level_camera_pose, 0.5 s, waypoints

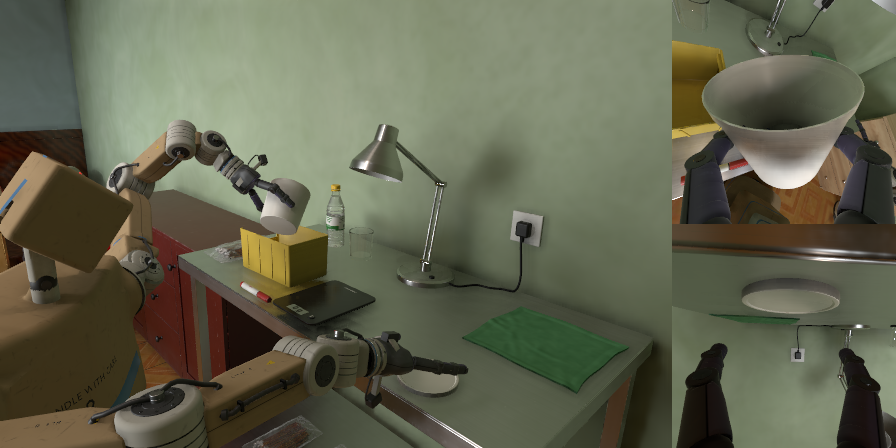R 170 466 774, 70 32 64, -67 0 74, 126, tips 0 -75 146, 0 74 147. L -134 301 1161, 75 66 -8, 41 -56 -72, 93, tips 0 57 146, 0 -53 147. Camera 535, 0 28 96, 100 -1 0
R542617444570532564433500574126t500500500i500500500 L467575540575566492541444428093t500500500i500500500

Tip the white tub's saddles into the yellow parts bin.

R540609440570532564433500574126t500501500i500501500 L466573550573569504559441445079t500481500i500529498
